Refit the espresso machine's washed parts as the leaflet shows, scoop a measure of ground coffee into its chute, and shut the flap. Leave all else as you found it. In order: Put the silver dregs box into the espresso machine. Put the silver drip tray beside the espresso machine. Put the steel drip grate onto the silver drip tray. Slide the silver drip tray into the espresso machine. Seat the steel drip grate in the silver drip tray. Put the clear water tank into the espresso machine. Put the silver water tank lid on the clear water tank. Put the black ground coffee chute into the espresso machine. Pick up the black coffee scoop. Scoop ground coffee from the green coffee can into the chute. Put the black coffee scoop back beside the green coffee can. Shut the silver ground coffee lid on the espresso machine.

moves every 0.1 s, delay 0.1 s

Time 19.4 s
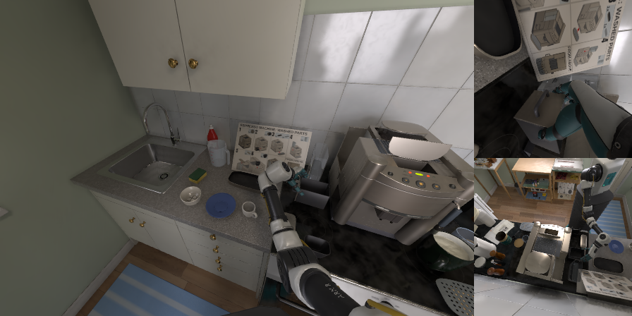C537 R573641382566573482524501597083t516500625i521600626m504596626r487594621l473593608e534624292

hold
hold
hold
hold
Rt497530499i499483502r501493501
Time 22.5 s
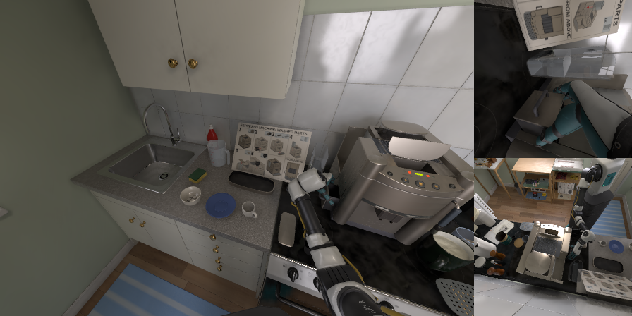C537 R600642372566573484523501597096t515489623i521605625m504606626r487604622l472603603e559627282

Rt500500501i500501500
Ri500499500
hold
hold
hold
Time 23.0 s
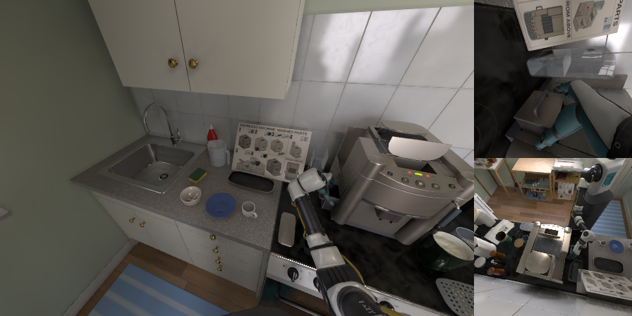C537 R600642372566573484523501597096t515487623i521606624m504607626r487607622l472604602e559628282

R488502506500502500500
R477502510500505500500
R467503515500507500500
R465503515500508500500
R467503512500507500500
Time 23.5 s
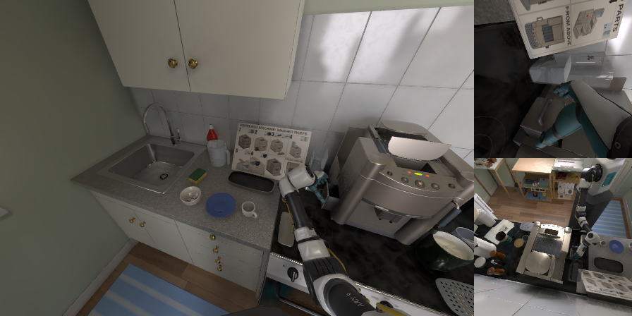C537 R591642376565573480529501596096t515487623i521606624m504607626r487607622l472604602e550627287

R474502506500505500500
R481502493500503500500
R486502481
R489503473
R492502472
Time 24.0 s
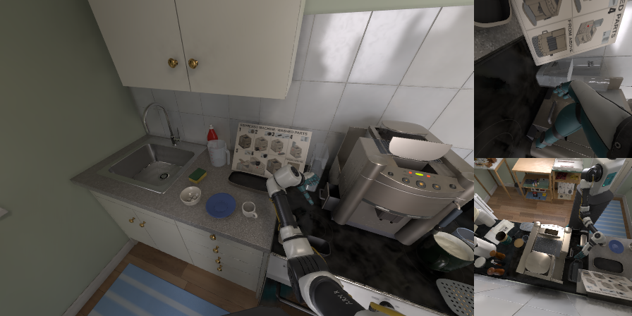C537 R581643373563573476536500593096t515487623i521606624m504607626r487607622l472605602e541627288

R501502476
R512501481
R520501487
R523501490
R522501492
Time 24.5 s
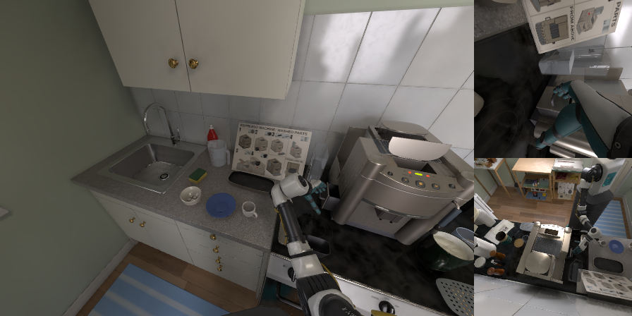C537 R586644362563573476535500594096t515487623i521606624m504607626r487607622l472605602e545632279

R520500493
R518500493
R516500494
R510501497
hold
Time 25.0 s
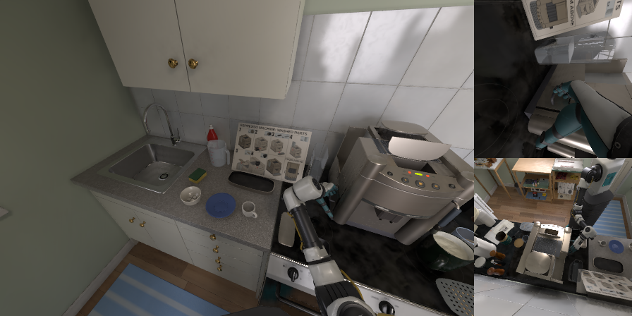C537 R596643359563574476535501593096t515487623i521606624m504607626r487607622l472605602e556632275

R499501501
hold
hold
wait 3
R490494504500501499500
R481488507
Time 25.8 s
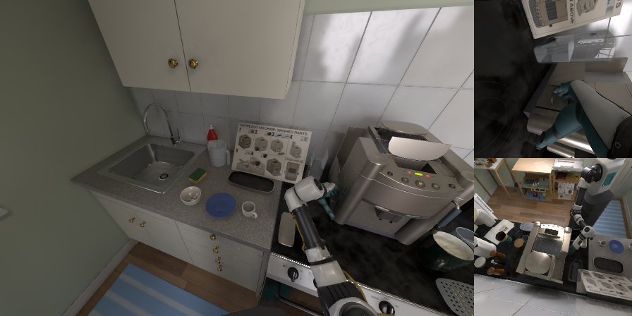C537 R597643358563573475536501593096t515487623i521606624m504607626r488607622l472605602e558632274

R472483510
R471483511
R474486512500500500500
R478492513501500501500
R479502518502500504500
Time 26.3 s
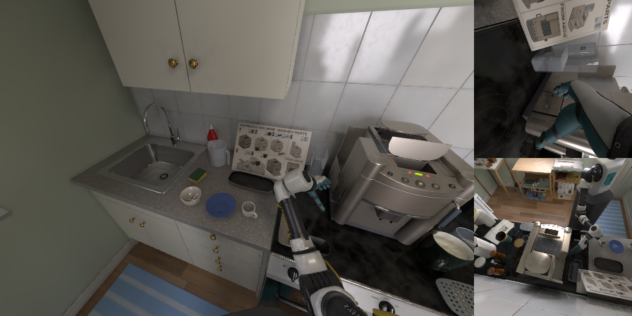C537 R586636362564573475536500593096t515487623i521606624m504607626r487607622l472605602e546631281

R477510524502499506500
R473517531503499508500
R469520535504499510500
R465522538505499512500
R463520538505499512500
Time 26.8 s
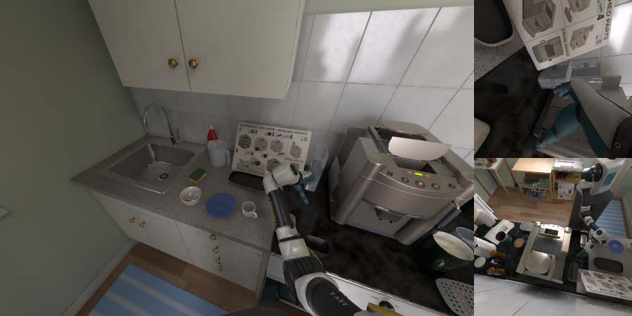C537 R573641375555581479535500594096t515487623i521606624m504607626r487607622l472605602e537627289

R461518538506499512500
R459515538507499513500
R458510537507499513500
R456506536507499514500
R455503535507499514500
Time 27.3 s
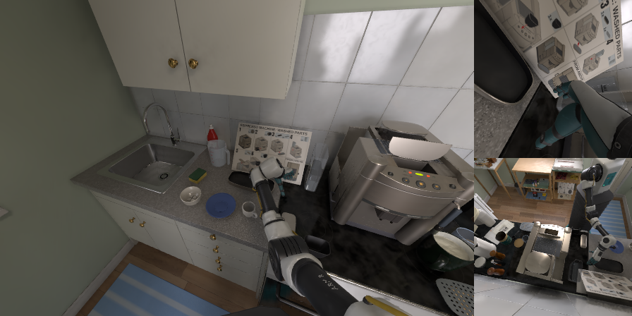C537 R554649393537592488534499594096t515487623i521606624m504607626r487607622l472604602e527618298

R453503533507499514500
R452502530506500514500
R451503527506500515500
R454504522504501514500
R459506517503501513500
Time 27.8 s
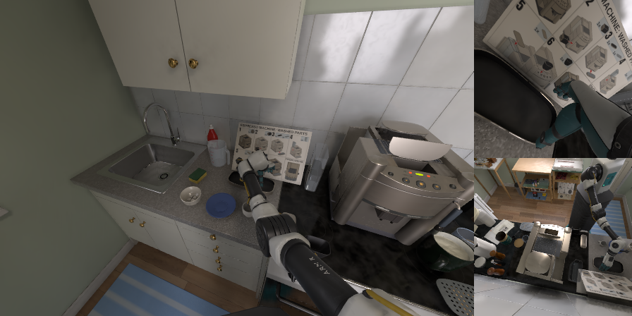C537 R530650408514599498534497594096t515487623i521606624m504607626r487607622l472605602e519606307

R466505513502501511500
R473505510501501508500
R484503506501501505500
hold
R498503502
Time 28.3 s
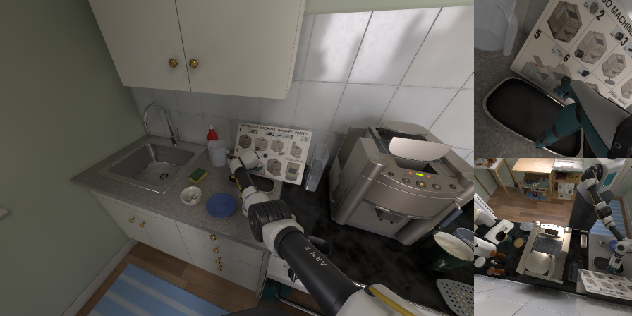C537 R514652413497600501536500593096t515487623i521606624m504607626r487607622l472605602e515598311

hold
hold
Ri500502500
Rt500494497i500508496m500504497r500502499
Rt498486493i500516491m500513492r500508495l500504497
Rt499481487i500523484m500516489r500515490l500509494
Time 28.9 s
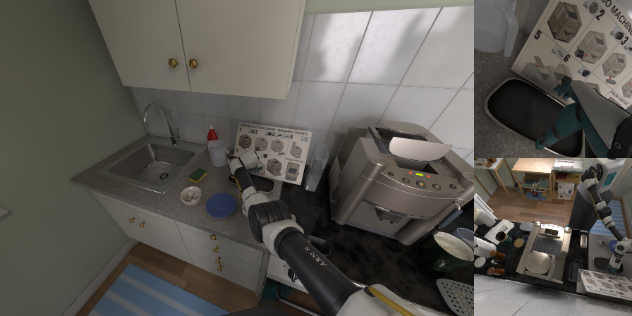C537 R514652413497600501536500593096t515484622i521611622m504609624r487608621l472605602e515598311

Rt498483488i500513490m500515489r500516489l498516486
Rt499490491i500508492m500509492r500515488l498516485
Rt501495495m500508493r500510492
Rt502498497l499505494
Rr500502498
